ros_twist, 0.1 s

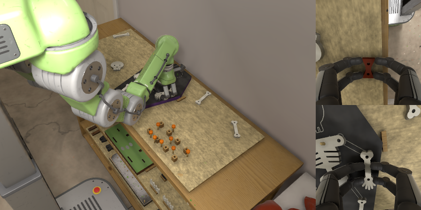R 512 17 36, 0 0 -100, -16 -99 0, 8, tips 18 -13 130, 18 11 130, -18 16 130, -18 -17 130. L 345 391 9, 0 0 -100, -99 13 0, 23, tips 19 19 131, 18 -19 130, -18 -18 130, -18 19 131. Base. Camera -52 -669 893, 42 55 -72, 80 -60 2

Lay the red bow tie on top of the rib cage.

right_twist: {linear: {x: -0.004, y: 0.001, z: -0.026}, angular: {x: 0.00, y: 0.00, z: 0.00}}
right_gripper: {position: 0.000}
right_thumb: {thumb_x: 0.000, thumb_y: 0.000, thumb_z: 0.000}
right_index: {index_x: 0.000, index_y: 0.000, index_z: 0.000}
right_middle: {middle_x: 0.000, middle_y: 0.000, middle_z: 0.000}
right_ring: {ring_x: 0.000, ring_y: 0.000, ring_z: 0.000}
left_twist: {linear: {x: 0.000, y: 0.000, z: 0.000}, angular: {x: 0.00, y: 0.00, z: 0.00}}
left_gripper: {position: 0.019}
left_thumb: {thumb_x: 0.000, thumb_y: 0.000, thumb_z: 0.000}
left_index: {index_x: 0.000, index_y: 0.000, index_z: 0.000}
left_middle: {middle_x: 0.000, middle_y: 0.000, middle_z: 0.000}
left_ring: {ring_x: 0.000, ring_y: 0.000, ring_z: 0.000}
cmd_vel: {linear: {x: 0.000, y: 0.000}, angular: {z: 0.00}}
